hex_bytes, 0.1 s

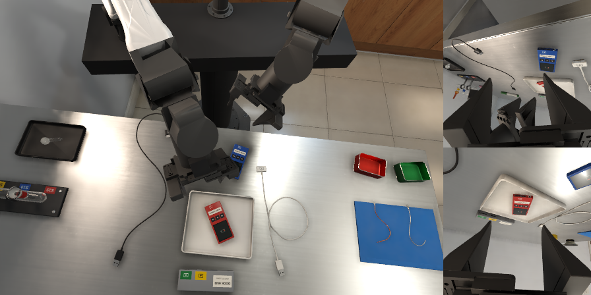R -21 501 107, 25 74 -62, 93 1 38, 74. L 72 486 279, -53 76 -37, 82 34 -47, 75. Camera 588, 4 93 36, 100 -4 0

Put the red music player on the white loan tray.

8167FD7C97FE8107FC043800800800800800800002
